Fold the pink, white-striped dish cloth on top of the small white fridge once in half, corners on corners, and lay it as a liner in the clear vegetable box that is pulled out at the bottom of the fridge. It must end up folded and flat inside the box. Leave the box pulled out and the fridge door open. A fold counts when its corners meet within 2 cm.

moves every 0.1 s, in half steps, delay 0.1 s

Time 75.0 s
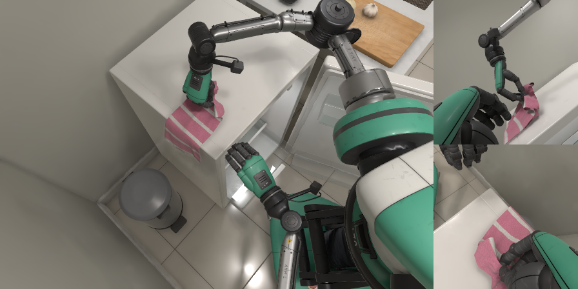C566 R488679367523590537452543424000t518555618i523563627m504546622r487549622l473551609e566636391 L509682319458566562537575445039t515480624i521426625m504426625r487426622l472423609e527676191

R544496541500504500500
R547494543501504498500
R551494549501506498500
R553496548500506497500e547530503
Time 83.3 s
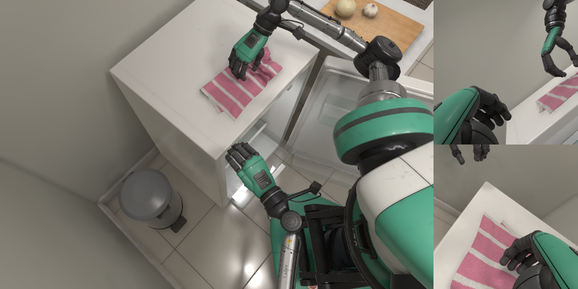C566 R516684390500600500424500435037t515521624i521573625m504573626r488575622l472577609e607665387 L509682319458566562537575445039t515480624i521426625m504426625r487426622l472423609e528676191

R483530486
R492526491
R497522495
R498518499
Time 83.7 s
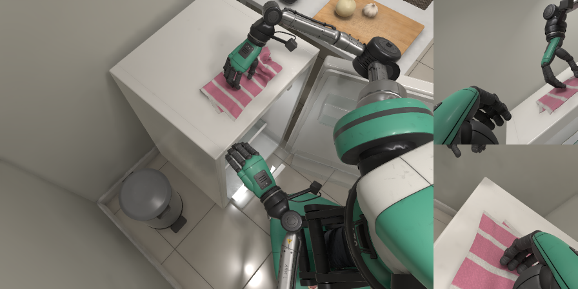C566 R513690388499600499423499436038t515520624i521573626m504574626r488575622l472577609e607665386 L509682319458566562537575445039t515480624i521426625m504426625r487426622l472423609e528676191

R500512500
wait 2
Rm500501500
hold
R501504496i500501500
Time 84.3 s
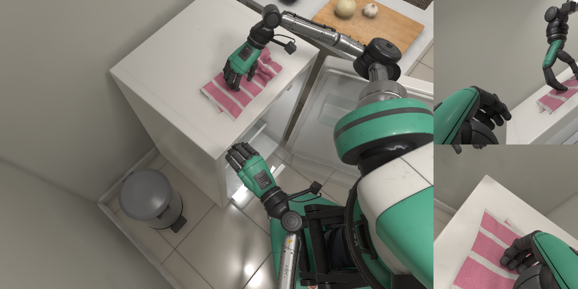C566 R513691387499600499423499436038t515520624i521573626m504573625r488575622l472577609e607666386 L509682319458566562537575445039t515480624i521426625m504426625r487426622l472423609e528676191

R502504489
R502506476500502500500t501500500
R503506466
R505506454t502500500m499501500e516502493
